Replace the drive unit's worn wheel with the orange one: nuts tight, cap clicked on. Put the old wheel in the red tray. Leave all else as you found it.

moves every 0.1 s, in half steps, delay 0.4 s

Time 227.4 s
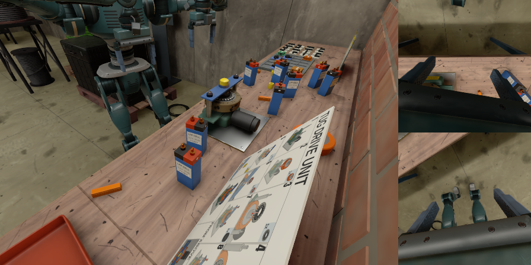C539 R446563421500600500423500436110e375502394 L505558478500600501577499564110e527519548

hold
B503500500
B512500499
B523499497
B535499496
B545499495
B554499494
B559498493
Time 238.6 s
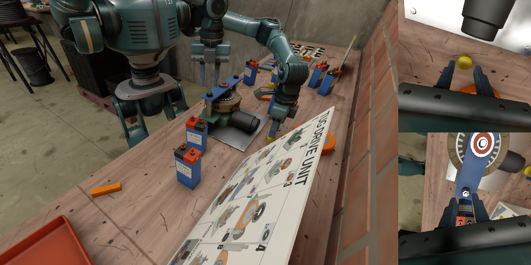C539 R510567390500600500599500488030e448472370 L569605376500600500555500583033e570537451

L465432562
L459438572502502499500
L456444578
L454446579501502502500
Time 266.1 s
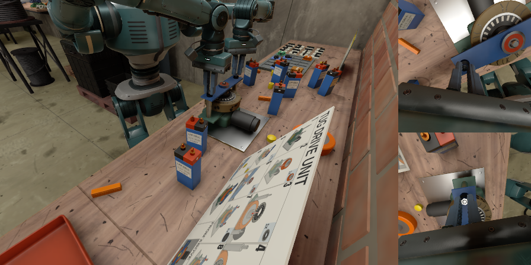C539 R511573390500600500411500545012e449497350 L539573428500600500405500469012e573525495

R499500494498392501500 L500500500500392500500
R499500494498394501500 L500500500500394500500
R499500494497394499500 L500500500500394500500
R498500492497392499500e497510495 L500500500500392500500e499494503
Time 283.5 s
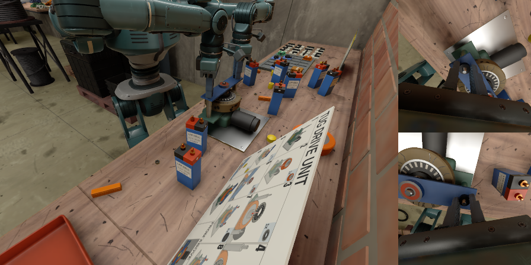C539 R511575391500600500480500402020e450510346 L539576428500600500515500401021e573525496

R491474491500502500500 L508468507500498500500
R481476478500504500500 L518470516500494500500
R466484462500508500500 L532484526500490500500
R451490447500512500500 L544502535500486500500
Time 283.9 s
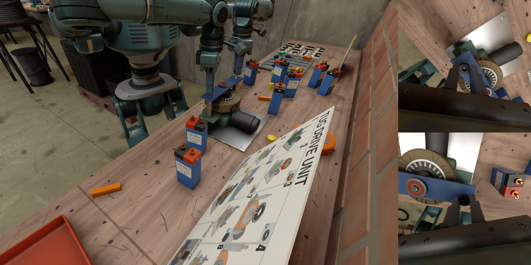C539 R511570391500600500480500402020e450507346 L539571428500600500515500401021e573523495

R438498431500516500500 L552530542502484499500
R431506424500518500500 L555554543502482499500
R429516420500518500500e408508468 L551576540500480500500
R432526425499518503500e411510475 L544588535500480500500
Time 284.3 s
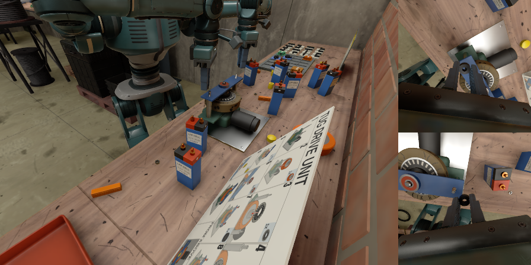C539 R505566384500600500475500403020e444504343 L544566433500600500520500402021e572522501

R433536427499518503500e413522479 L535596527500482500500
R435544426500518500500e416530484 L526598518499482498500
R437548425500518500500e417526490 L514596508499484498500
R436550428500518500500 L506592503500488500500
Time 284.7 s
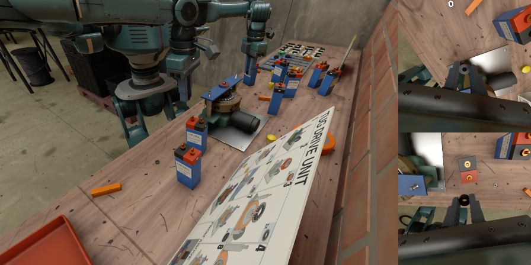C539 R491568368501600500463500407020e425506335 L555579442500600500534500406021e565524515

R440552432498518501500 L502578499500492500500
R443558437498518501500 L500564500
R454566450500518500500 L500544500499498498500
R467574464500516500500 L500530500
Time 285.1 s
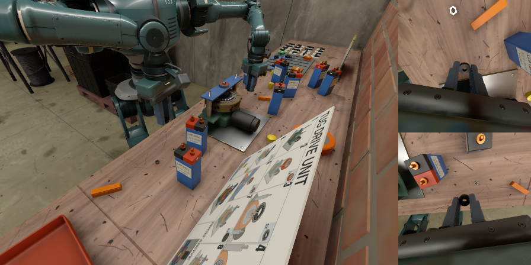C539 R477577352500600500450500413020e406511332 L560600445500600500545500411021e563526519

R481582478500514500500 L500518500
R493586490500512500500e505530497 L500510500
R498576496e516524496
R500564500498504501500
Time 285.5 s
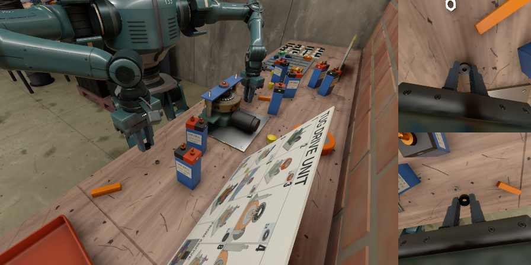C539 R466591339500600500439500421020e392518332 L560613445501600500548500412021e565529515

R502544499
R502528499500500500500
R502516499
R500508500
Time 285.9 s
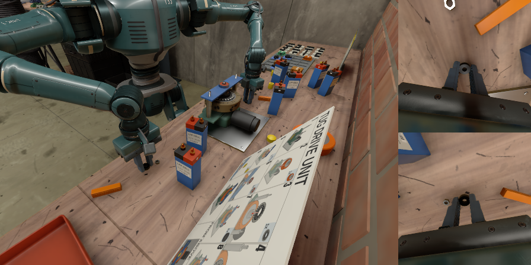C539 R464608337500600500434500425020e393525332 L560614445501600500548500412021e565529514

R500506500
hold
hold
R500502500 L500502500
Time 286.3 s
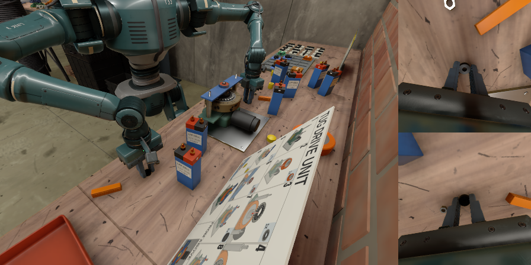C539 R464614337500600500433500425020e395528331 L560614445501600500548499412021e565529514

R500500500500500500516 L500500500501500502515
R500498500
L500498500500500500500
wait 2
R500492500 L500494500
R500482500 L500486500
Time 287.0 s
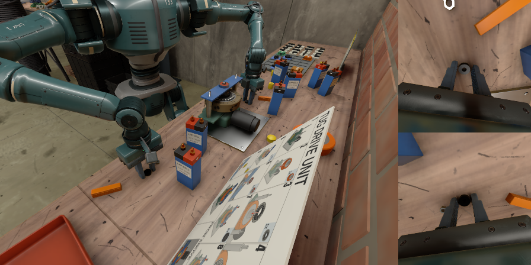C539 R464614337500600500433500425032e394528331 L560614445500600500548500412033e566530514

R501468502 L500470500
R500462500 L500456500500500500520
R500468500 L498438501500502500500
R500478500 L498422501
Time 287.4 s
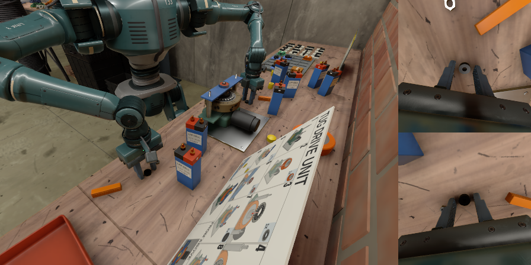C539 R464613337500600500433500425036e394528331 L560614445500600500548500412036e565529515

R500488500 L499410498500502500500
L497404499500502500500
L492404493500504500500
L484408484501504502500
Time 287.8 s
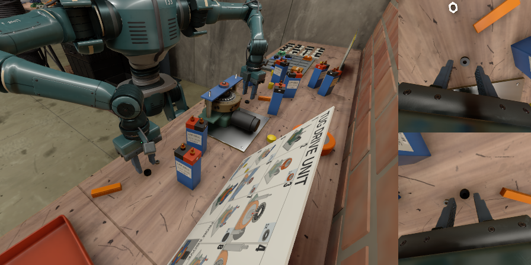C539 R464606337500600500433500425036e392525332 L560604445500600500548500412049e564527518

L471418472501504502500
L460428460e530492447
L449444448500502500500
L439460438500504500500
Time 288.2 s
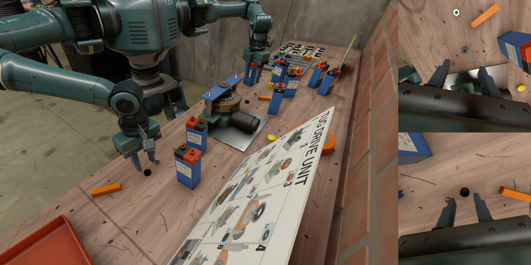C539 R464604337500600500433500425036e392524332 L559584445501600500546499411056e562525520

L434478433
L432488430501504502500
L431496428
Re499500498 L431502428500502500500e510468388
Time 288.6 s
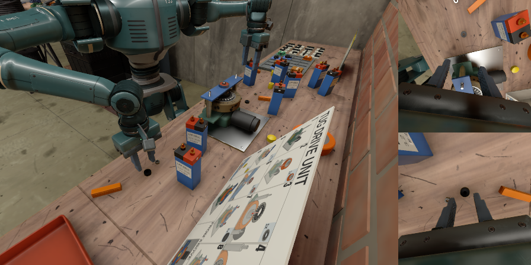C539 R464604337500600500433500425036e392523332 L551568436501600500544499410056e568524509

L439508438500502500500e500464404
L450508450
L468510465498502501500
L482510480498502501500
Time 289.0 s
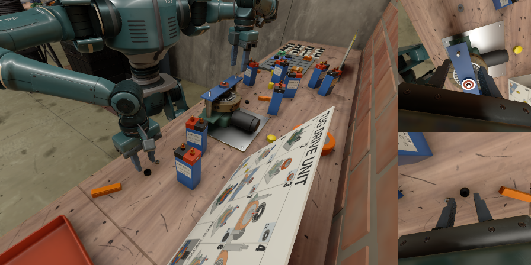C539 R464604337500600500433500425036e392523332 L537564421500600500542500409056e575524484

L492506493
L496502497
hold
hold
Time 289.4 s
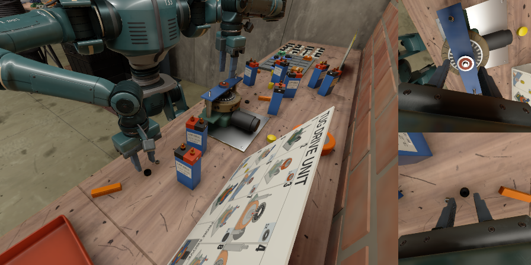C539 R464604337500600500433500425036e392524332 L526566410501600501541500409056e575520466

L500506500
L502514499
L503524501
L503530501
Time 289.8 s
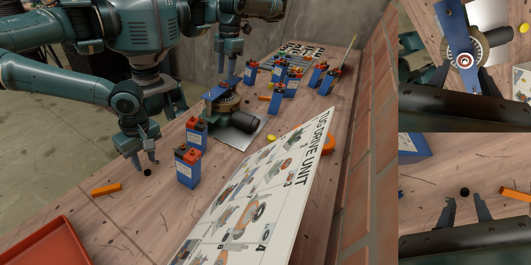C539 R464604337500600500433500425036e392524332 L525567409501600500540500408056e574520465

L500530500
L500526500
L500518500
L500508500
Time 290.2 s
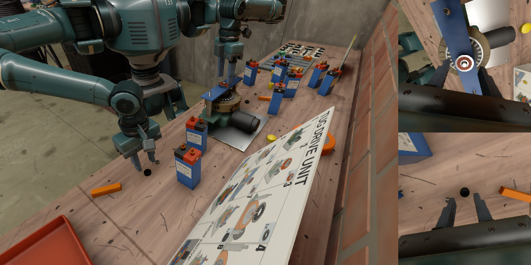C539 R464604337500600500433500425036e392524332 L525571409500600500540500408056e575521465

L500504500
hold
hold
L500500500500500500460
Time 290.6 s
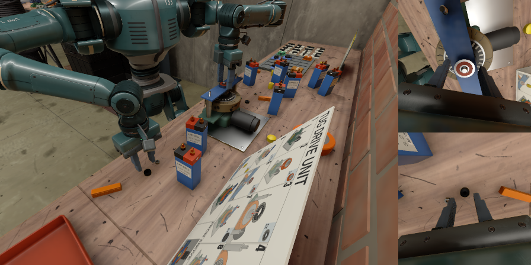C539 R464604337500600500433500425036e392524332 L525576409500600500540500408056e575524466

L500500500500500500460
L500500500500500500460
L500500500500500500460
L500500500500500500462
hold
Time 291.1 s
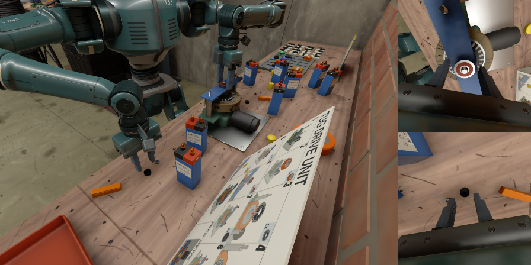C539 R464604337500600500433500425036e392524332 L525576409500600500540500408055e575524466

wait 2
R500490500500504500529 L500496500
R500476500500508500500 L500492500
R501454502500516500500 L500482500
R503438505500522500500 L500474500
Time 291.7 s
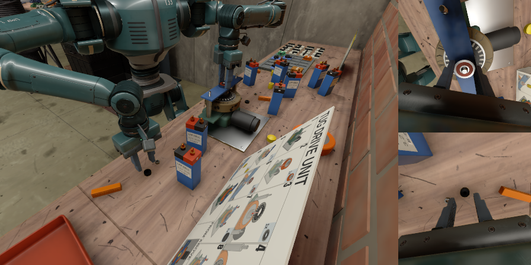C539 R464604337500600500433500425036e392524332 L525576409500600500540500408038e575524466

R512426514500528500500 L500468500
R521422525500534500500 L500466500
R534426541500536500500 L502462504
R545434553500536500500e551462497 L506462511
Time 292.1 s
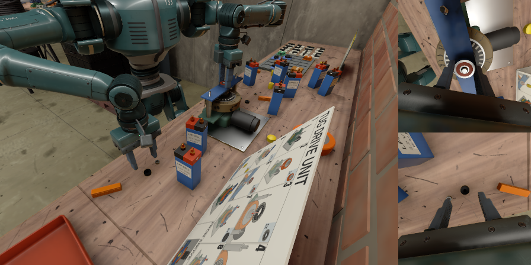C539 R464599337500600500429500430058e391522332 L525575409500600500540500408038e575524466

R554442562502536499500e561460499 L515464524
R559448566502536499500 L527468542
R559448571500536500500 L541476562
R559448571500536500500 L551482577
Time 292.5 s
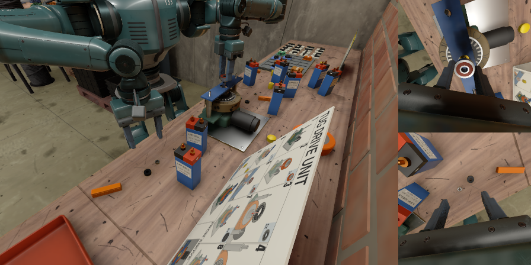C539 R469583342500600499414500449065e394516332 L525567409501600500540500408038e575521465

R560448568502536499500 L556498586
R560452568502536499500e577460524 L556514586
R560460570500536500500e581460531 L556534581
R562468573500536500500e580468534 L555548580
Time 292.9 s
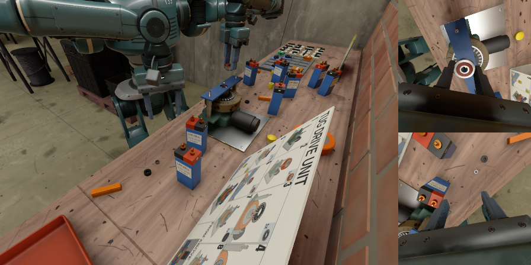C539 R481571357500600499403500474065e409507332 L531560418500600500540500408038e575518477

R564480577502536499500e584476541 L553558576500500500500
R567492577502536499500 L550564575
R567500577500536500500 L548568572
R567504577500536500500 L544570565
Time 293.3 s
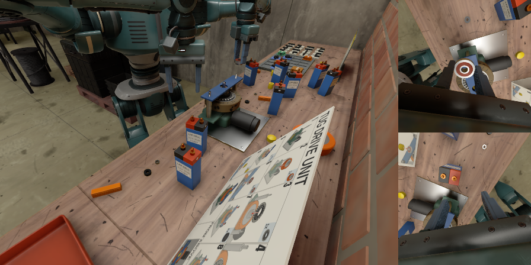C539 R493560372500600499400500501065e426499338 L543563436500600500540500408038e570522505

R564514577502536499500 L534578550
R561524571501534497500 L525586534
R553530560499530498500 L515590519
R545532549500526500500 L507590508e514506488
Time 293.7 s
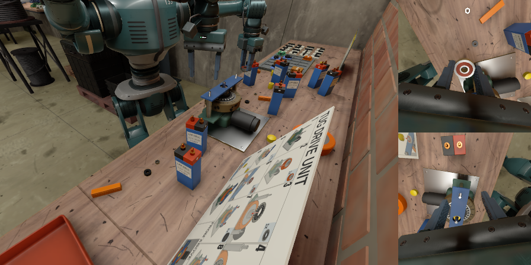C539 R508558389499600499404500528065e444495348 L554577453500600500540500408038e556524528

R530526534502518499500 L501580502
R518516520502512499500 L502564499
R507506510 L499546498
L499530498
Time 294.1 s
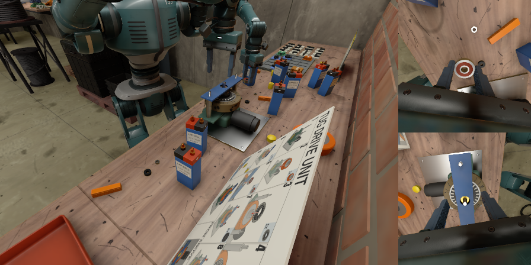C539 R521563405500600499414500551065e460496360 L559596461500600500540500408038e551522533

R500500500 L500518500
L500508500
L500506500500498500500
hold
